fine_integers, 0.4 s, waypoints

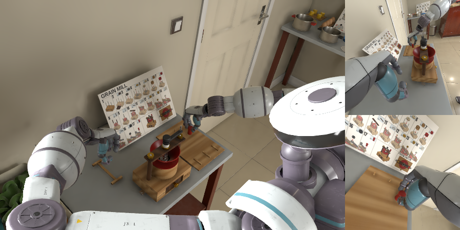R 705 -407 815, 0 -1 -100, 98 -17 0, 17, tips 22 39 152, 35 78 154, 8 76 154. L 678 131 1004, -27 -14 -95, -47 88 0, 14, tips 24 -34 133, 26 -83 135, 9 -54 93. Base. Camera -22 675 1992, 47 -59 -65, -72 -69 11
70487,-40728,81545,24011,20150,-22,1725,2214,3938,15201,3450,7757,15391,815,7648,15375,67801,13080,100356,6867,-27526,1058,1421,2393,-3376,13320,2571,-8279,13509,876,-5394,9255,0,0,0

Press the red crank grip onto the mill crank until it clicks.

70078,-39913,84891,24094,20042,-160,251,2481,7006,14019,3103,5946,14798,797,6019,14675,67856,13022,100390,6867,-27524,1050,1509,2385,-3370,13321,2536,-8308,13501,878,-5396,9267,5,5,-5
